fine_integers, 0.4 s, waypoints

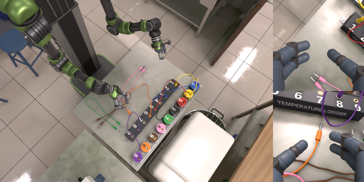R 565 -137 70, 78 -8 -63, 11 -96 26, 36, tips 0 -27 146, 12 26 147, -12 26 146. L 554 281 184, 37 18 -91, 57 -82 7, 29, tips 0 24 145, 12 -23 147, -12 -22 146. Base. Camera 855 -362 1369, -21 26 -94, 76 65 1
56500,-13736,7016,26550,3167,12534,3632,0,-2723,14552,1151,2608,14653,-1152,2630,14610,55379,28126,18405,-28654,-9324,-6474,2928,0,2374,14519,1152,-2289,14665,-1151,-2239,14636,0,0,0

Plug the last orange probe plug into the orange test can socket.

57959,-14100,4042,25562,4425,13294,3651,0,-2770,14526,1152,2642,14661,-1152,2685,14614,55463,28128,18357,-28655,-9325,-6461,2964,0,2429,14518,1151,-2322,14674,-1152,-2262,14654,-15,-6,-4
